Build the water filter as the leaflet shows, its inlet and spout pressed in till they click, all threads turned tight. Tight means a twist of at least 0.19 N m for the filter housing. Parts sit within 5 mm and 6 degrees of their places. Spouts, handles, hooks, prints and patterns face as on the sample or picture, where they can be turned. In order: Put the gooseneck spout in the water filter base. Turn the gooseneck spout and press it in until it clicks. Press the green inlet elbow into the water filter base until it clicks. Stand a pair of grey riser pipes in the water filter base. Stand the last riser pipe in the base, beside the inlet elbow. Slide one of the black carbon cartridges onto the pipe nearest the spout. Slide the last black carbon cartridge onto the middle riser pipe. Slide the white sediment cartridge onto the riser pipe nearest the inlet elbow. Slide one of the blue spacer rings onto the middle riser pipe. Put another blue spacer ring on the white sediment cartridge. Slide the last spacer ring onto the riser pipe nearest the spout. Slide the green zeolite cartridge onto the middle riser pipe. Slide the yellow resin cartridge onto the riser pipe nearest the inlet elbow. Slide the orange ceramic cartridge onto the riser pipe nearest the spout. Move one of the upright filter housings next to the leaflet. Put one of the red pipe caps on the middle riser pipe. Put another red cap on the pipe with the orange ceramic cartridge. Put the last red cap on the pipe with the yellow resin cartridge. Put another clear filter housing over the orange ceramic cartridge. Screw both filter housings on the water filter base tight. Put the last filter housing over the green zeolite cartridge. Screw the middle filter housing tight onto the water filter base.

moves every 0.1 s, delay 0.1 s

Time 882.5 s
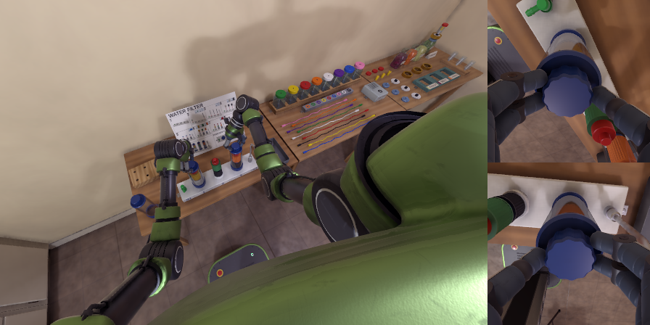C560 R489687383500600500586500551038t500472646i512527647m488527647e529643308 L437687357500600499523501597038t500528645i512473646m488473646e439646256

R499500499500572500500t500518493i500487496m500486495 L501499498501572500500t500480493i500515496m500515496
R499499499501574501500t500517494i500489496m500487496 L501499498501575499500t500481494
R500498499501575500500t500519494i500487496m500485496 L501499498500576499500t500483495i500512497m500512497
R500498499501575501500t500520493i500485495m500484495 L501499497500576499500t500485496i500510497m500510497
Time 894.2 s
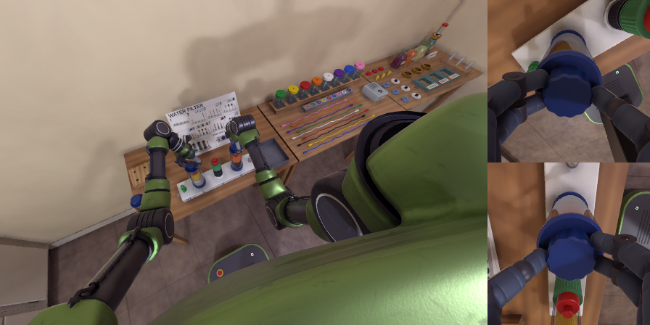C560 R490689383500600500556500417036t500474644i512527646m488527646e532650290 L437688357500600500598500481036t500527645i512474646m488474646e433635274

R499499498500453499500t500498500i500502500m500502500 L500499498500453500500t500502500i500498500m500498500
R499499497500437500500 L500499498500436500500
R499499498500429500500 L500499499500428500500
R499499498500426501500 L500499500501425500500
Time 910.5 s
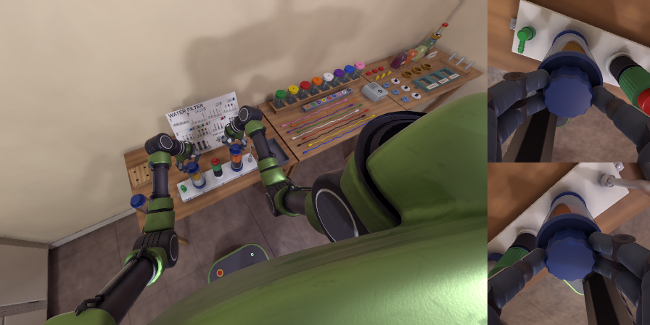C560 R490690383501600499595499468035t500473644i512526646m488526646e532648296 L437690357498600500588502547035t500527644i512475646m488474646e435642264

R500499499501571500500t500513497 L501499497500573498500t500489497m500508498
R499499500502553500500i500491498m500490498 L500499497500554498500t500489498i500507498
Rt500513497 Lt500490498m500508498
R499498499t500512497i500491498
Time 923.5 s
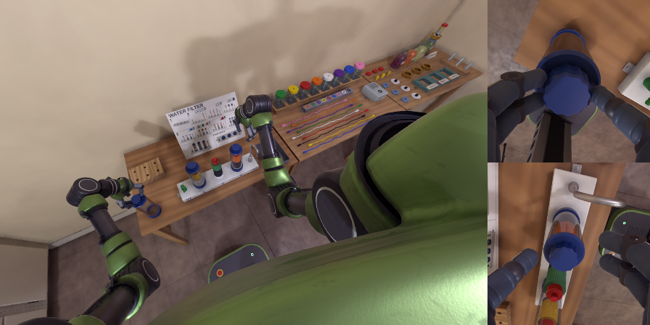C559 R501671389500600501568501427054t500464646i512535646m488535647e534648298 L378698321500600500562500578037t500527645i512473647m488473646e423649241

L509458508
L516444514500503500500i500519494m500518495
L523437521500503500500m500519495
L528435526500504500500
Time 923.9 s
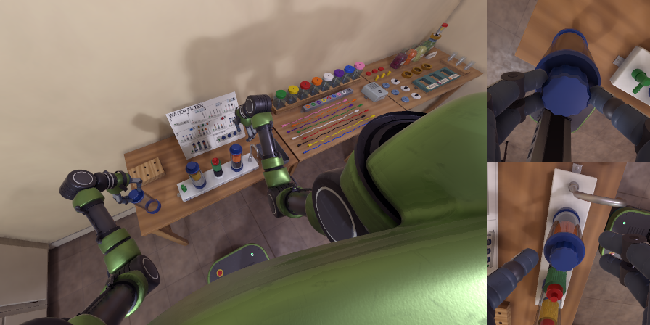C559 R501671389500600501568501427054t500464646i512535646m488535647e534648298 L382683324500600500564500577035t500525644i512473646m488473646e423648244

L533436530500504500500
L536438533500504500500
L538440534500504499500
L539441534500504499500
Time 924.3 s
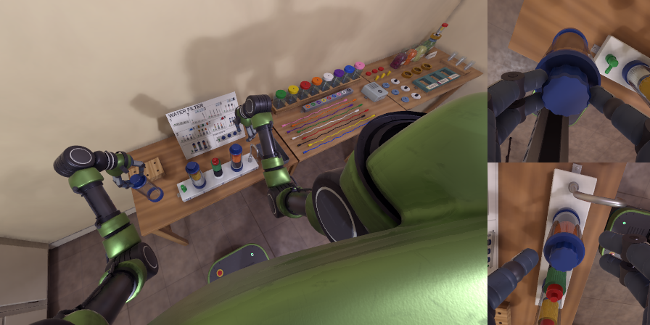C559 R501671389500600501568500427054t500464646i512535646m488535647e534648298 L392664334499600500567501574035t500525644i512473646m488473646e421644254

L540442534500504500500
L541443534
L543444534501503501500
L545445534501504500500
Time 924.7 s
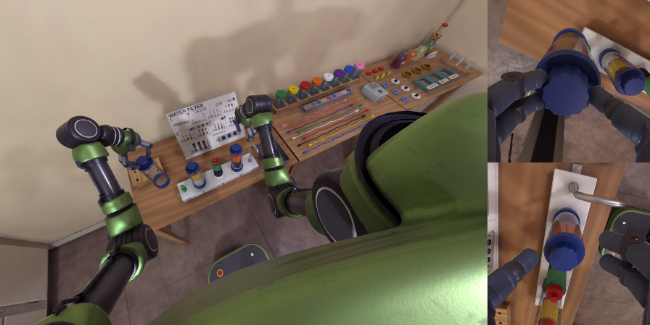C559 R501671389500600501568500427054t500464646i512535646m488535647e534648298 L405646345499600500570501572035t500525644i512473646m488473646e422638266

L548448534502505501500
L551452533502505501500
L556460532501506500500
L561467531501507500500
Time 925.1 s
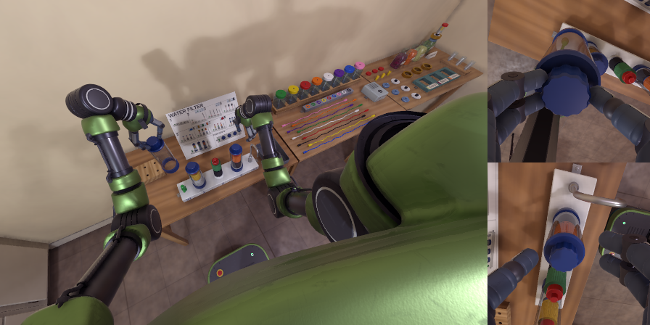C560 R501671389500600501568500427054t500464646i512535646m488535647e534648298 L420631356498600501573501568035t500525644i512473646m488473646e426630278

L566479529500509499500
L570491527500511499500
L571505524499512498500
L569516521499512498500
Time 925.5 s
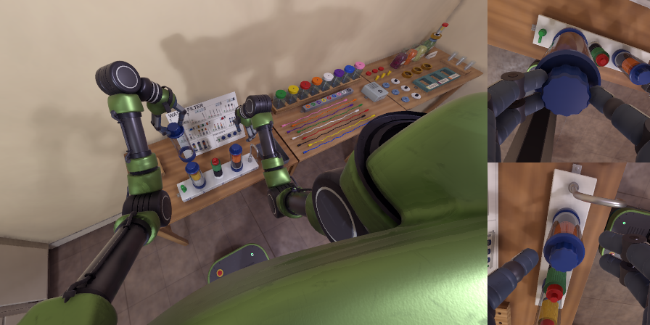C560 R501671389500600501568501427054t500464646i512535646m488535647e533648298 L442627365499600501580501560035t500525644i512473646m488473646e435625286

L564527517500512499500
L556535514500512499500
L542536509500510500500
L527531505500508500500
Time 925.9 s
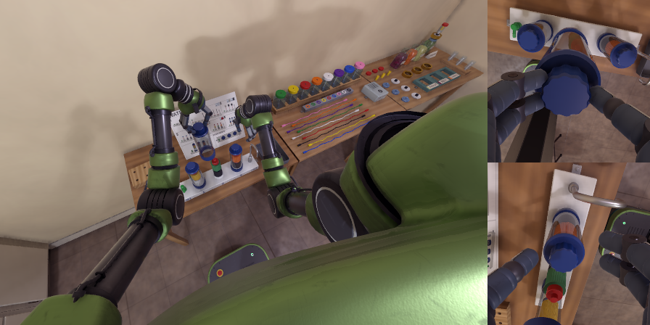C560 R501671389500600500568501427054t500464646i512535646m488535647e533648298 L460637370500600500587501549035t500525644i512473646m488473646e443625286

L514520502
hold
hold
hold
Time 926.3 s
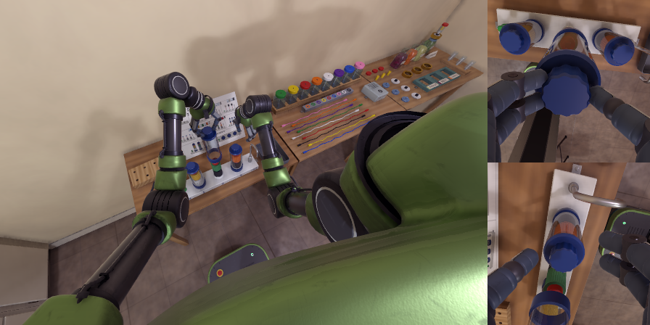C560 R501671389500600500568501427054t500464646i512535646m488535647e533648298 L464642371499600500589501545035t500525644i512473646m488473646e445626285

hold
L500499498
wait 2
L499499497
hold
Lt500480493m500519494
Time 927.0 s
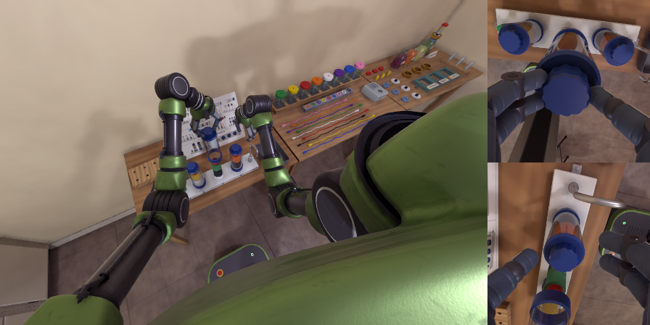C560 R501671389500600500568501427054t500464646i512535646m488535647e533648298 L464643370500600500589501545035t500525644i512473646m488473646e445626285

hold
hold
L499504498499501501500
L499510498
L499518498499501502500
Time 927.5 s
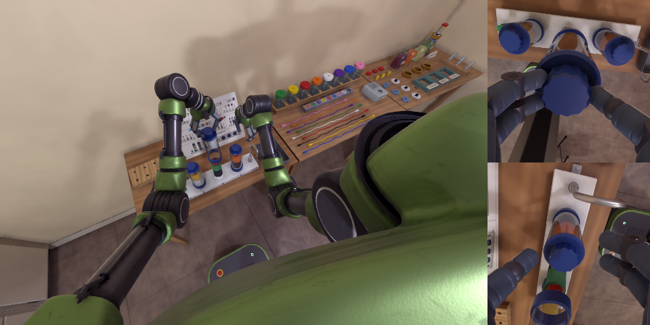C560 R501671389500600500568501427054t500464646i512535646m488535647e533648298 L464643370499600499589501545035t500525644i512473646m488473646e445626285

L499523498
L499524498
L499523498
L499520498
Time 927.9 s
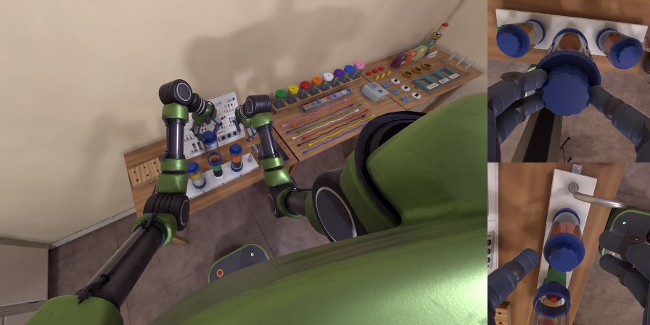C560 R501671389500600500568501427054t500464646i512535646m488535647e533648298 L464650370498600498590503544035t500525644i512473646m488473646e445628283

L500517498
L500511498
hold
hold
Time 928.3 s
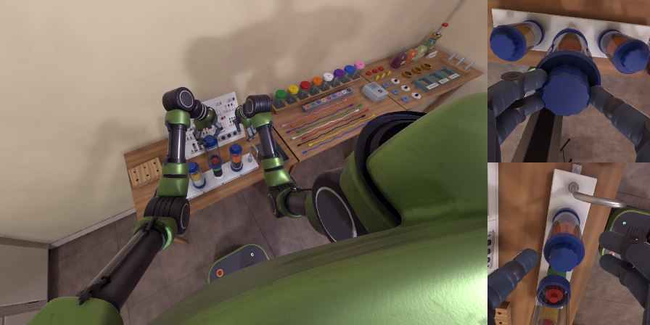C560 R501671389500600500568501427054t500464646i512535646m488535647e533648298 L464656370498600499589503545035t500525644i512473646m488473646e445629282

hold
hold
L499508498
L499519498
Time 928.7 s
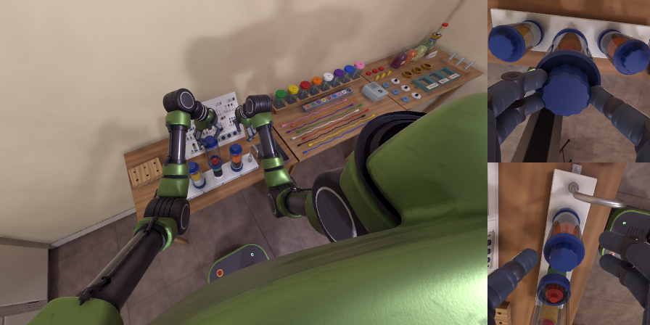C560 R501671389500600500568501427054t500464646i512535646m488535647e533648298 L464657370498600499590503544035t500525644i512473646m488473646e445629281

L499534497
L499543498
L500548498
L500549498
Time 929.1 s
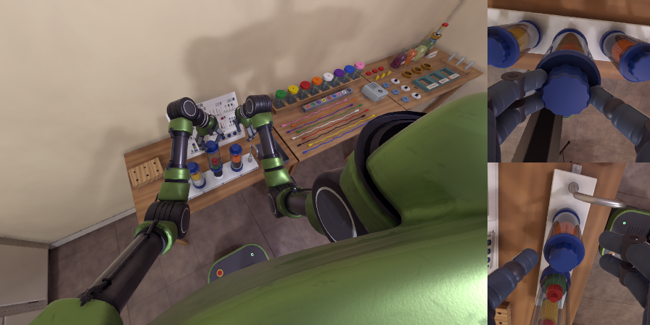C560 R501671389500600500568501427054t500464646i512535646m488535647e533648298 L464669370498600498590503545035t500525644i512473646m488473646e445632279

L500544498
L500536498
L499526498
L499520498
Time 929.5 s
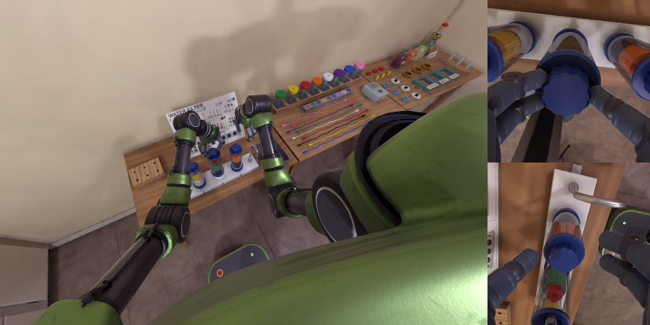C560 R501671389500600500568501427054t500464646i512535646m488535647e533648298 L464682370498600498590503544035t500525644i512473646m488473646e445633277

L499516498
L499513498
L500509498501502500500t500481494
L500504498501507500500
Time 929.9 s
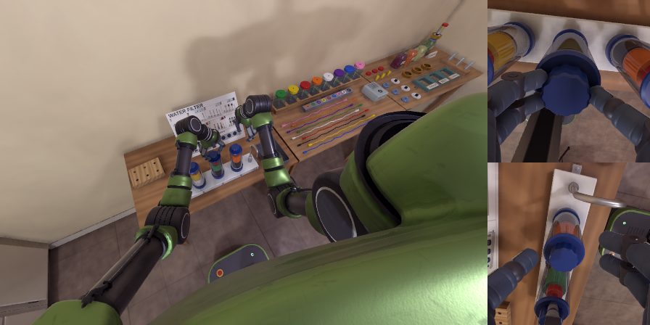C560 R501671389500600500568501427054t500464646i512535646m488535647e533648298 L464687370498600499590503544035t500525644i512473646m488473646e445634276

L500501498500523500500
L499500497500542500500
L499500496500557500500
L499500496500564500500
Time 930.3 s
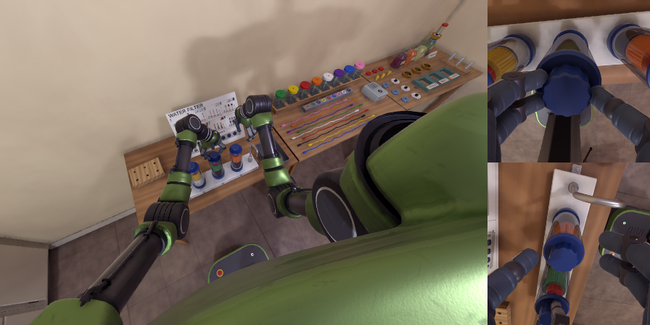C559 R501671389500600501568501427054t500464646i512535646m488535647e533648298 L463687370497600500599503511035t500526645i512474646m488473646e444630281

L499500496499567500500
L499500496499564499500
L499500496499547499500
L499500496499528499500
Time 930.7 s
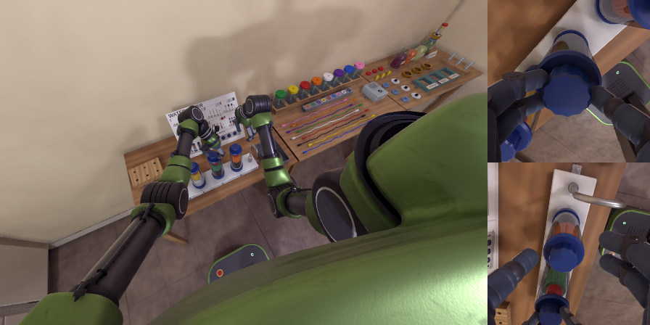C559 R501671389500600501568501427054t500464646i512535646m488535647e533648298 L463687370498600502584502447035t500526645i512474646m488473646e445618293

hold
hold
hold
hold
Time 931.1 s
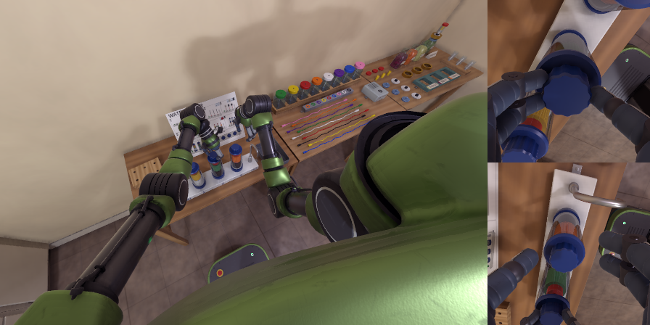C560 R501671389500600500568501427054t500464646i512535646m488535647e533648298 L463687370499600501578502438035t500526645i512474646m488473646e446615294

L499500497499497499500t500485496i500514496m500514496
L498500498499492498500t500495499i500505499m500505499
L498500498499474498500t500501500i500499500m500499500
L499500498499455499500t500502500i500498500m500498500
L499500498500440500500i500497500m500498500
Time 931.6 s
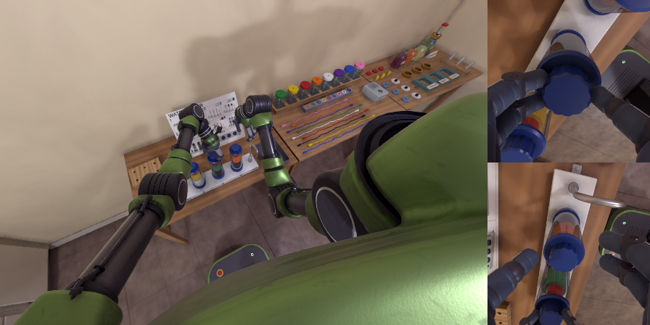C560 R501671389500600500568501427054t500464646i512535646m488535647e533648298 L463687370500600500586500449038t500528645i512473646m488472646e445619291

L499500499500432499500
L500498499501429499500i500499500
L500498499501429499500
L500498499501429499500
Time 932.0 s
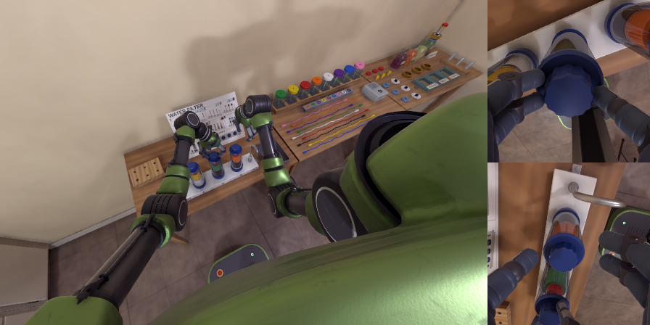C559 R501671389500600500568501427054t500464646i512535646m488535647e533648298 L463687370499600500598501517042t500530645i512471646m488471646e444632279

L500498499501429499500t500499499
L500499499501429499500
L500499499501433499500t500498499
L500499500502451499500
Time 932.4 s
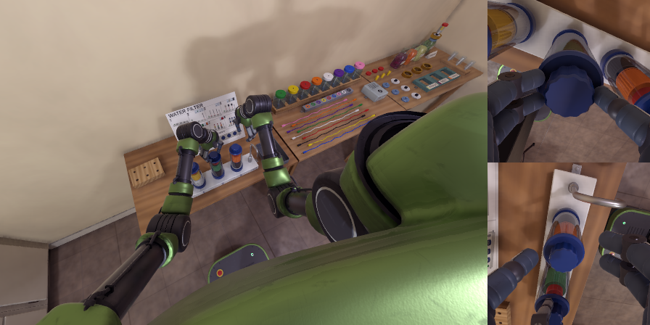C559 R501671389500600500568501427054t500464646i512535646m488535647e533648298 L463687370500600499559501581042t500530645i512471646m488471646e446639269

L500498500502471500500
Lt500498500
hold
Lt500500501
